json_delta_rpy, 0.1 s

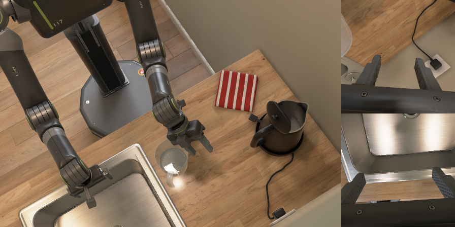R 641 -236 189, 0 0 -100, 0 -100 0, 110. L 735 131 239, 57 22 -79, 41 76 51, 55. Camera 1033 -22 1508, -34 10 -94, 50 86 -9

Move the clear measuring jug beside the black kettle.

{"left": {"position": {"x": -4.6, "y": -24.2, "z": -7.5}, "rotation": {"roll": -5.8, "pitch": 2.1, "yaw": -1.8}}}
